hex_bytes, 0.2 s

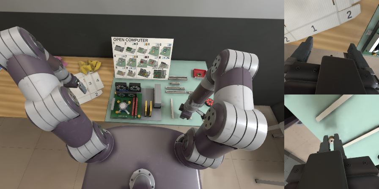R 262 759 263, 0 100 -1, 46 1 89, 15. L -401 648 383, 0 100 1, 100 0 -5, 94. Base. Camera 800, 0 88 48, 100 0 0

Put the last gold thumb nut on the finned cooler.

93977568C7F77F755CFFF800800800800800800000800800800
